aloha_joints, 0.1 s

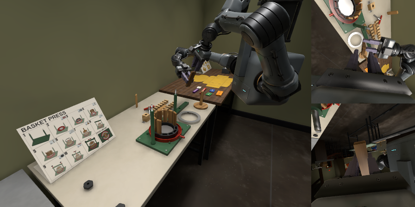R joints 99 58 -88 117 -42 53 65, 375 -74 357, -38 80 -46, -91 -42 0, 29. L joints 138 30 -89 120 -61 32 45, 353 -19 455, 20 -41 -89, 37 -81 45, 30. Torso joints 348. Base. Camera 516 904 664, 7 -90 -44, -100 -7 -2
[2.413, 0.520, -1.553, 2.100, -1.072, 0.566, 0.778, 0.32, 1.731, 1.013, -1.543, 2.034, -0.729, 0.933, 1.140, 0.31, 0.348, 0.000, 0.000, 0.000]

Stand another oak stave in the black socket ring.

[2.411, 0.520, -1.551, 2.100, -1.073, 0.570, 0.788, 0.32, 1.728, 1.012, -1.539, 2.034, -0.724, 0.930, 1.147, 0.00, 0.348, 0.000, 0.000, 0.000]
